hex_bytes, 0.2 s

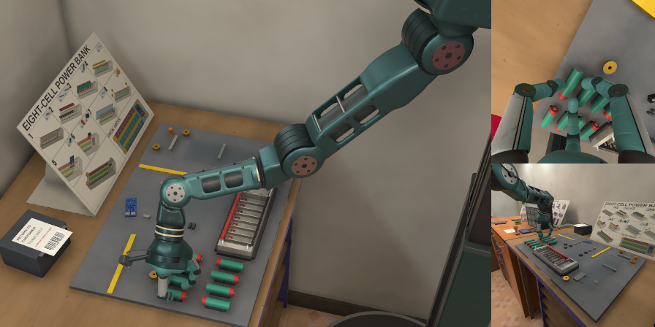R -162 1224 906, 1 100 0, 26 0 96, 33, tips 0 -25 152, 22 12 153, -22 13 153. Base. Camera 1267, 0 68 73, 100 0 0

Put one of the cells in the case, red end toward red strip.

7FC800866800800800C61800800800800800800800800800800800800
